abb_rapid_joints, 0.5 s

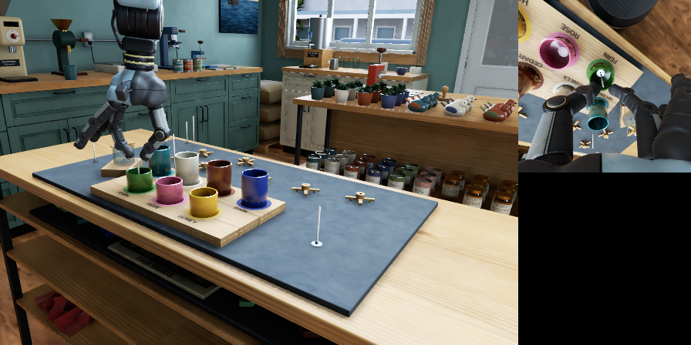R joints 40 37 53 130 138 -36 105, 527 64 123, -5 9 -99, -49 87 10, 14, tips 0 -20 176, 30 114 165, 0 17 178, -30 115 165. Torso joints 574. Camera -6 -642 365, 77 54 -32, 58 -81 3
MoveAbsJ [39.5,36.8,52.9,130.2,137.6,-35.9,105.5], vmax, fine, tool0;
g_MoveTo 13.9;
Set_thumb [0.0,-19.9,176.1];
Set_index [30.3,114.3,165.2];
Set_middle [0.0,17.3,178.5];
Set_ring [-30.3,115.3,164.7];
Set_torso [573.8];

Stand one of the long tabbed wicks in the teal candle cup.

MoveAbsJ [31.7,36.5,55.2,125.0,141.8,-40.4,109.9], vmax, fine, tool0;
g_MoveTo 25.8;
Set_thumb [0.0,-26.3,176.0];
Set_index [30.3,124.4,157.2];
Set_middle [0.0,22.2,178.5];
Set_ring [-30.3,124.0,156.7];
